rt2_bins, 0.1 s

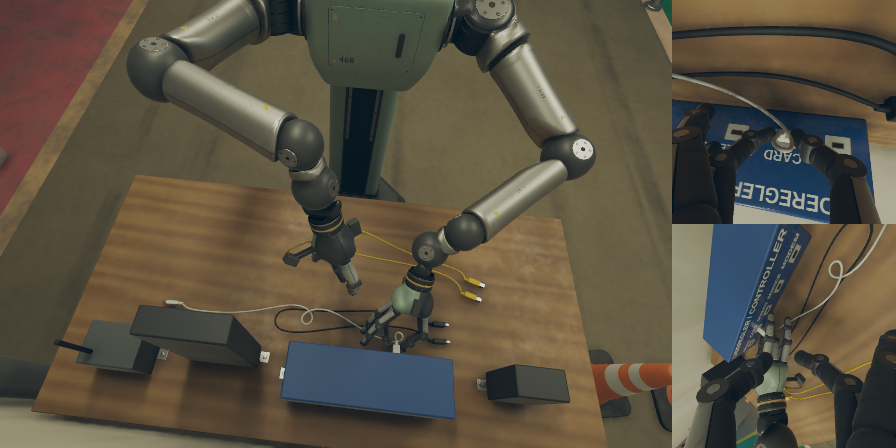R 632 -7 1019, 36 30 -88, -71 -52 -47, 22, tips 0 -21 145, 23 99 132, 0 19 147, -23 99 132. L 713 126 866, 72 -16 -68, 14 99 -8, 14, tips 0 15 144, 23 -78 145, 0 -16 147, -23 -78 145. Base. Camera 876 -22 1724, -47 -2 -88, -10 99 2

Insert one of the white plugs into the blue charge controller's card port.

0 130 107 122 128 134 121 211 128 128 128 128 128 128 128 128 128 128 128 128 119 130 135 127 128 127 225 128 130 128 128 127 128 128 125 128 128 127 128 128 128 128
